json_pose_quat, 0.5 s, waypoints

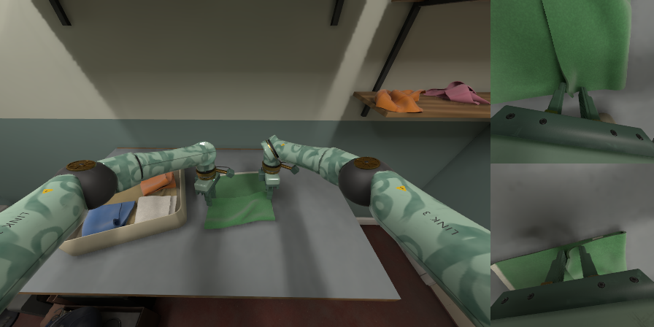R 589 -96 33, -11 -1 -99, -99 -2 11, 27. L 558 135 30, -13 -1 -99, -96 26 12, 27. Base. Head 0 40. Camera 153 0 559, 77 0 -64, 0 -100 0
{"right": {"position": [0.589, -0.096, 0.033], "rotation": [0.039, 0.714, -0.698, -0.037], "gripper": 0.027}, "left": {"position": [0.558, 0.135, 0.030], "rotation": [0.055, 0.607, -0.792, -0.036], "gripper": 0.027}, "base": [0.000, 0.000, 0.000], "head": [0.001, 0.698]}

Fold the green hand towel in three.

{"right": {"position": [0.602, -0.098, 0.043], "rotation": [0.017, 0.713, -0.701, -0.018]}, "left": {"position": [0.573, 0.137, 0.041], "rotation": [0.025, 0.607, -0.794, -0.013]}}
